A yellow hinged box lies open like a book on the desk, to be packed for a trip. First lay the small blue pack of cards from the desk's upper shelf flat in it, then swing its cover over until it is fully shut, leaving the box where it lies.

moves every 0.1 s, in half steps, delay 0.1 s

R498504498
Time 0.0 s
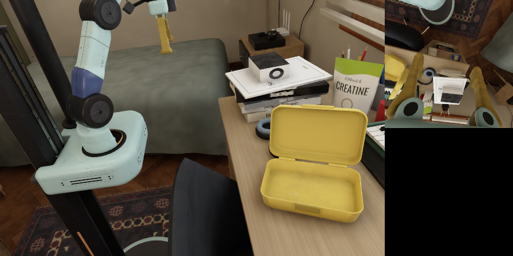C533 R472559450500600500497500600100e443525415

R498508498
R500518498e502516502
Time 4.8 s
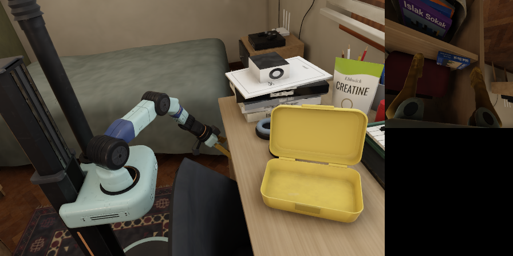C533 R509682476563576514479500598100e455600440

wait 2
R502504500
hold
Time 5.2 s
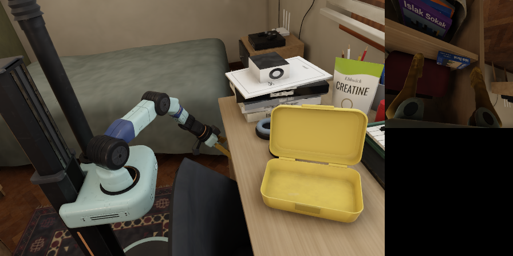C533 R509682476563576514479500598100e455599440

hold
hold
R510514508
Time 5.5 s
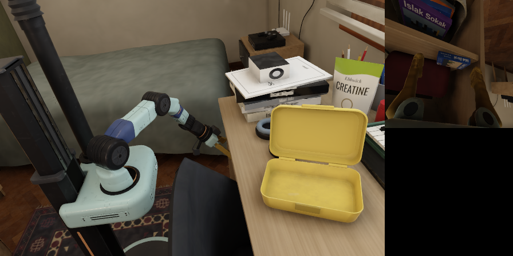C533 R510682476563576514479500598100e455600440

R521524517
R531528519
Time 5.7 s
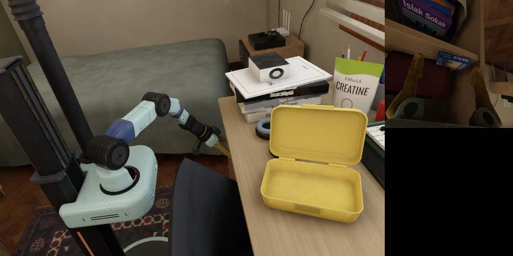C533 R510683477563576514479500598100e455601440

R535528517
R532520513500500500500
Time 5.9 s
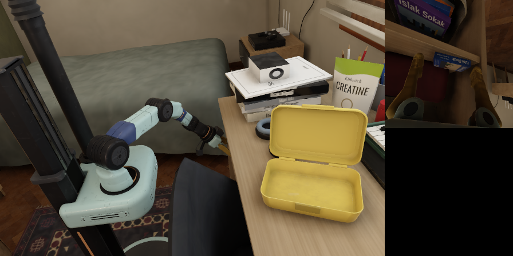C533 R514686479563577513479500598100e456607440

R524512509
R514506504
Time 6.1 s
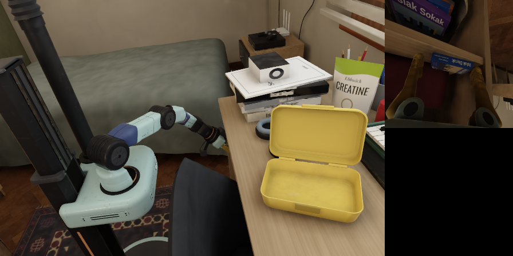C533 R517688480563577513479500598100e457614439

R506504502
hold
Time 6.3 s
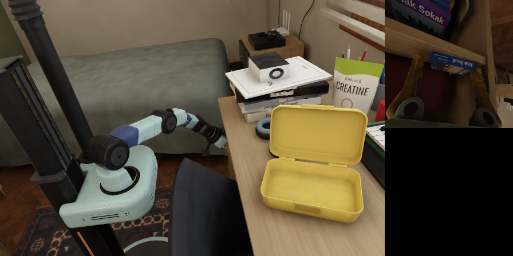C533 R518689481563577513479500598100e457616438

R500504500500500500478
hold
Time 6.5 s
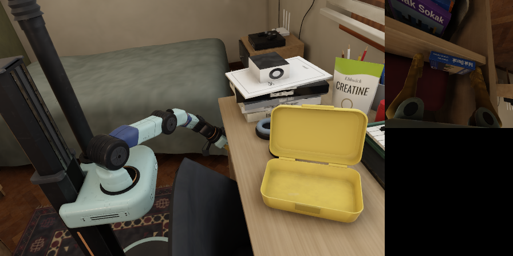C533 R519689481563577513479500598100e457617438

R502502502
R502502502
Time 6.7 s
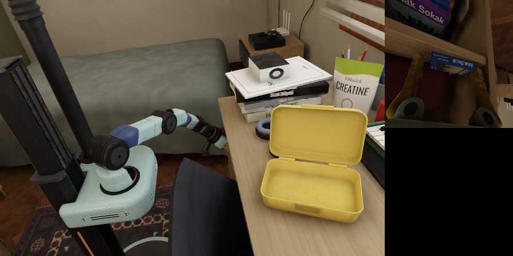C533 R518689481563577513479500598100e457616438

hold
hold
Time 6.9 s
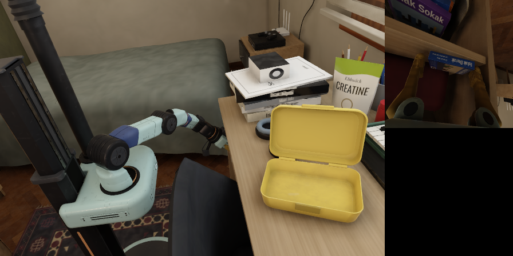C533 R519689481563577513479500598089e457617438

hold
hold
